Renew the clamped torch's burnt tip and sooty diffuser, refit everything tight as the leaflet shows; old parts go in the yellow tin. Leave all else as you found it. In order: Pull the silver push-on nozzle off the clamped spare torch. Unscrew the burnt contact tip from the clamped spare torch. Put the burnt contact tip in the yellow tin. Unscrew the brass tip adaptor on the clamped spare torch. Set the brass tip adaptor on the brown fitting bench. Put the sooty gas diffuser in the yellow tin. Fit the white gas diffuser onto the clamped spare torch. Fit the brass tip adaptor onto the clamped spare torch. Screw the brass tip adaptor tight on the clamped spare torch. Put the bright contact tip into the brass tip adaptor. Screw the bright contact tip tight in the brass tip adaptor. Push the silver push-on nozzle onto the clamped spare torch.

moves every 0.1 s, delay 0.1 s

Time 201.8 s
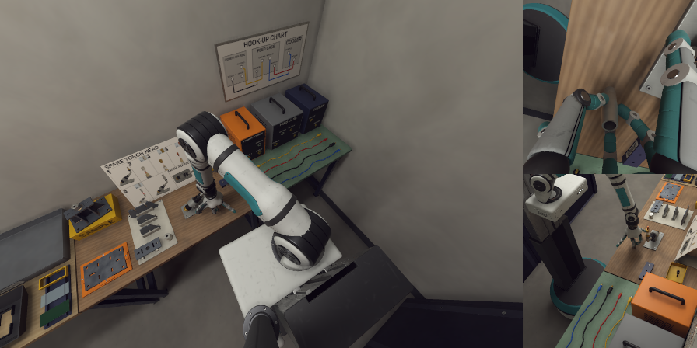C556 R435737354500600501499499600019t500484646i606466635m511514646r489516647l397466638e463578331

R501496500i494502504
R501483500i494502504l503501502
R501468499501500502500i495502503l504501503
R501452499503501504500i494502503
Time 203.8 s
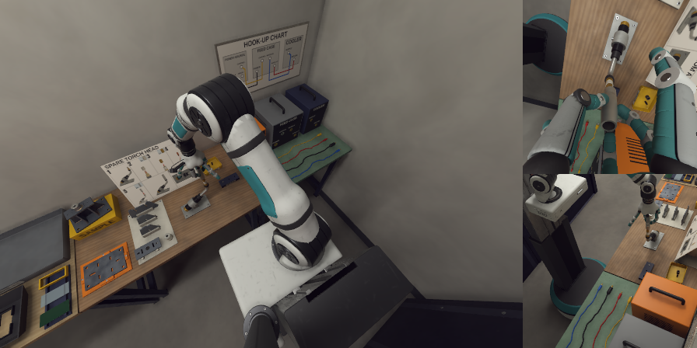C556 R422679374500600500503500600019t500484646i589471645m510514646r489515647l401468641e480551321

hold
hold
R501506500501500498500
R501516500502500495500
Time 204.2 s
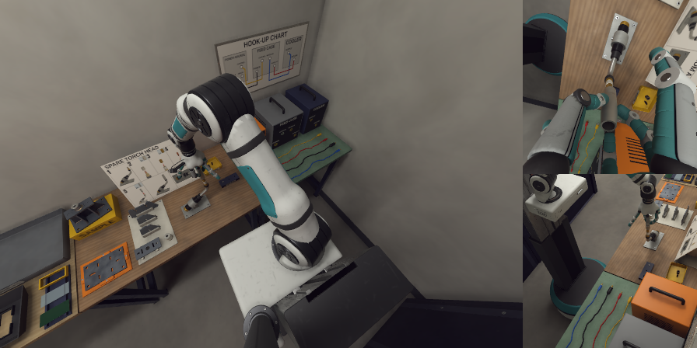C556 R422680375501600501503499600019t500484646i589471645m510514645r488515647l401468641e479552322

R501522500
R501523499
R502520499
R502516499
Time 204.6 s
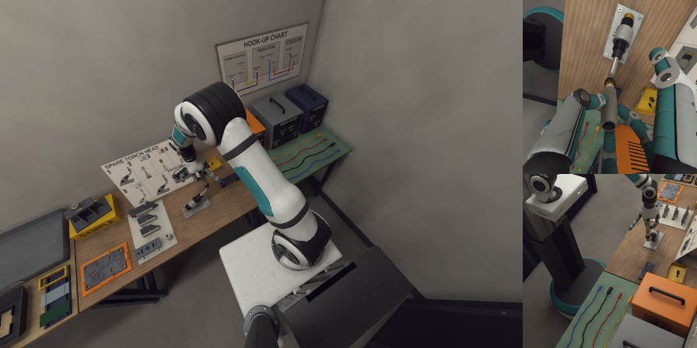C556 R422689375504600502503498600019t500484646i589471645m510514645r488515647l401468641e476556324

R501512500
R501509500r517479484
R501508500
R502509500
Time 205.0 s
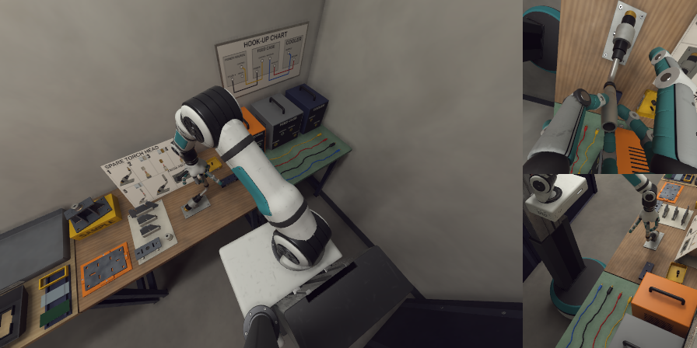C556 R422695375504600502503498600019t500484646i589471645m510514645r489515647l401468641e473560326

R502508500
R502510500
R502510500500500499500
R502508500t499524485m486484488r517478483
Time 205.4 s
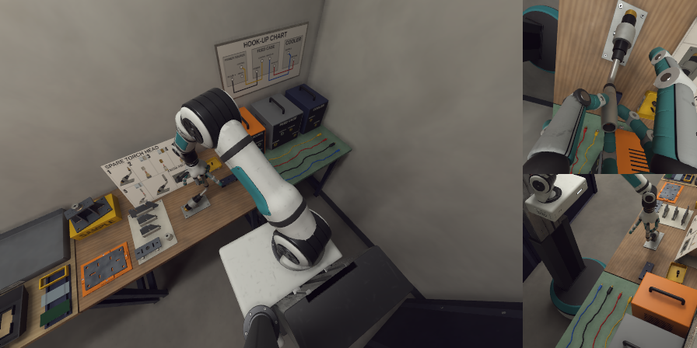C556 R421696375504600502503498600019t500484646i589471645m509514645r488515647l401468641e473561327

Rt500525483m488482487r516479484
hold
R503505500
R503503500
R503502500
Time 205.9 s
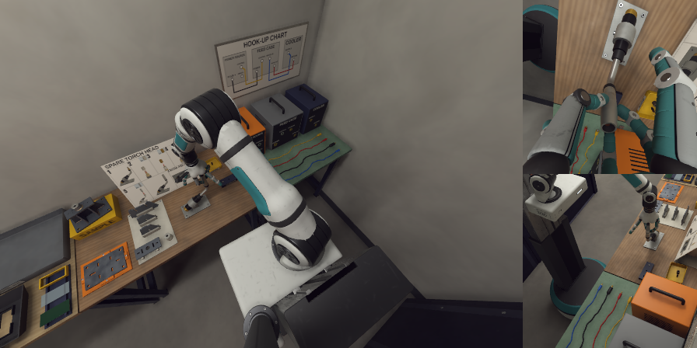C556 R421696375505600502503498600018t500484646i589471645m510514645r488515647l401468641e472561327

hold
hold
R501499500
hold
hold
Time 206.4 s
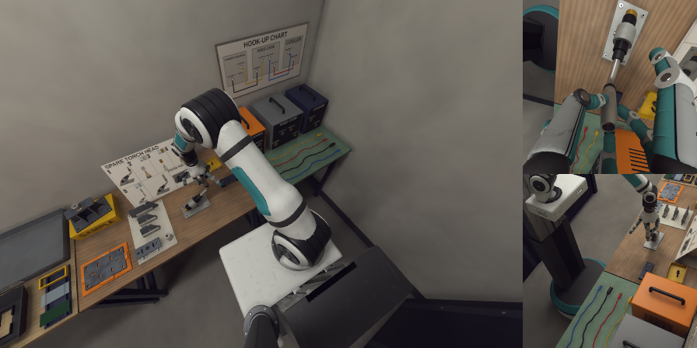C556 R422696375505600502503498600018t500484646i589471645m510514645r488515647l401468641e473561326

R502499500
R501499499
hold
hold
R502499500
R501499499
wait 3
R502501500t500523485m488484488r514481486
R503503501t500511495m494493496r507491495
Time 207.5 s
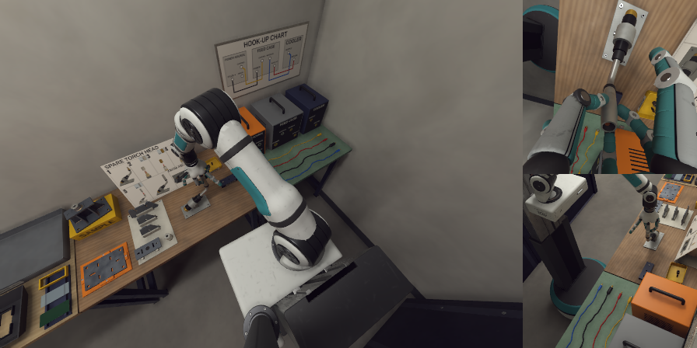C556 R421696374505600502503498600019t500484646i589471645m510514645r488515647l401468641e473561326

R503503501t500499500m500500501r500500501
Rm500501500r500501500
Rt500500499m501501499
R502502500500501500500t500500499m500501499r500501499
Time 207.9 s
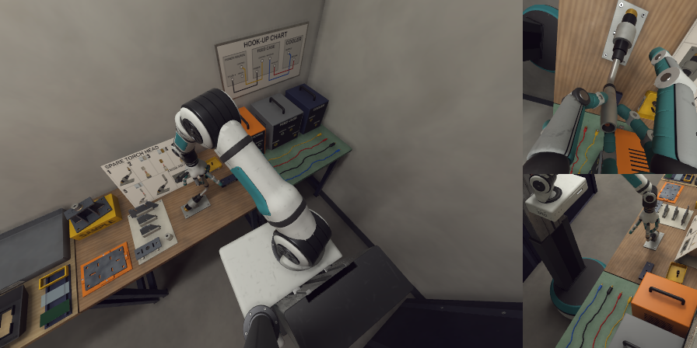C556 R422697375505600502503498600022t500481647i589471645m511515646r488516647l401468641e473561327

Rt500499500i502499499m501502500r499502500
R502497499t500495499i506498497m504505500r496505499l497499498
R502485499t500490500i512496494m506508501r495507500l494498496
R502471499501499502500t500487500i513496492m507510501r494508500l495498496
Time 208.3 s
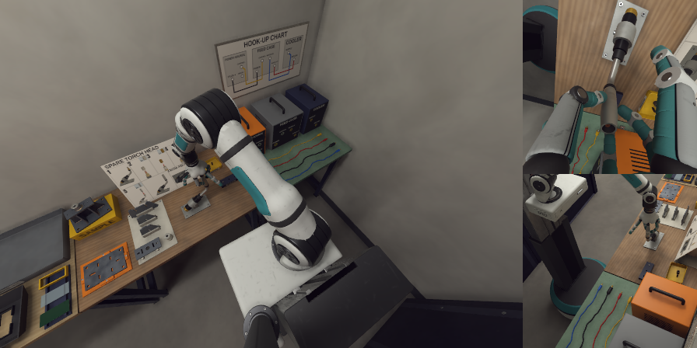C556 R422695374505600502504498600033t500476646i595469642m514519645r485520646l399467639e474560326

R504458498506499509500t500488500i515495490m508511501r494509500l491497493
R506452496512500516500t500489500i511496491m507510501r494509500
R510448492512500517500t500490500i508497493m507510500r493509500l494498495
R515447487509499514500t500490500i505498496m507510500r493509500l496499497
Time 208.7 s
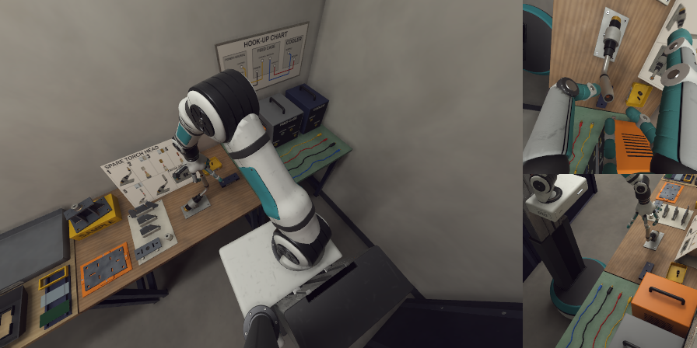C556 R423675373486598515505485599061t500461646i609465632m523531647r478531647l392465634e487543314

R521451482506499509500t500489500m507510500r493510500l496499497
R525460477504500506500t500489500m507510500r493510500l496499496
R523476478503500504500t500489500m507510500r493510500l497499497
R518493483502500502500t500489500m507510500r493510500l496498496
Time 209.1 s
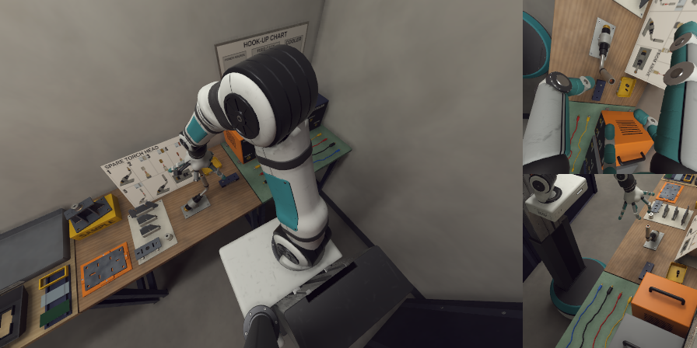C556 R432659365475594523506478597089t500447646i613463629m531543647r469542647l391465632e504532300

R511502491500500501500t500489500m507509500r494509500l496498496
R505502497t500493500m504505500
Rl499500499
R502499500500500500500
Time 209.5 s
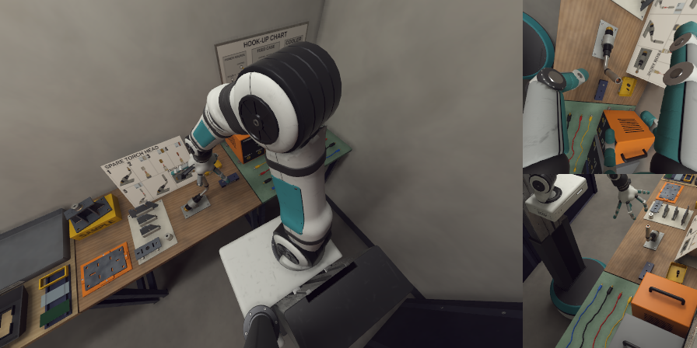C556 R434659362475594523506478597109t500437646i613463629m537551647r464550647l388463630e506531298

Rl499500499
hold
hold
hold
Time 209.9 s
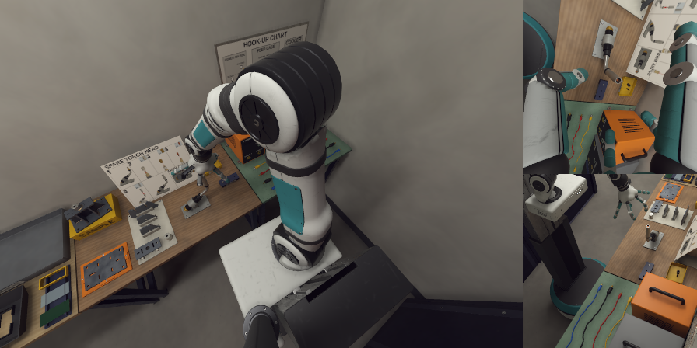C556 R434659363475594523506478597109t500437646i613463629m537551647r463551647l389464631e506531298

hold
hold
hold
hold
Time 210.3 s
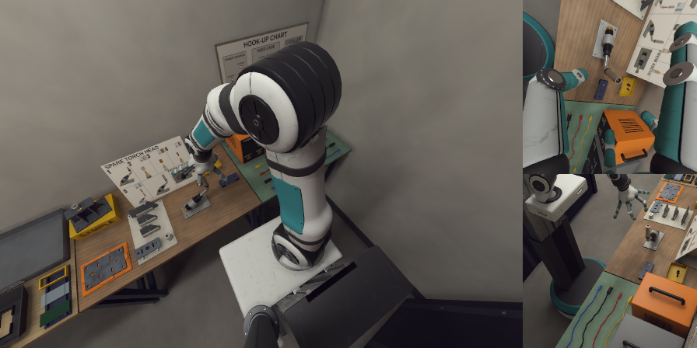C556 R434659363475594523506478597109t500437646i613463629m537551647r463551647l389464631e506531298

hold
